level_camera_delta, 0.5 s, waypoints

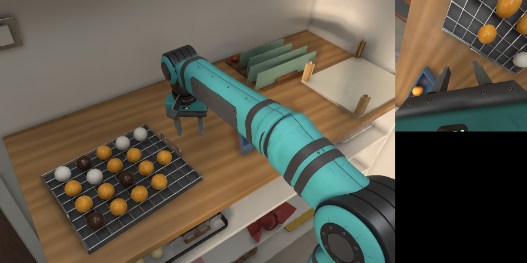R -7 673 713, 11 99 -1, -99 11 11, 53. Camera 781, 1 69 73, 100 -2 0

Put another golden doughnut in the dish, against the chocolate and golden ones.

R423522459500488512500
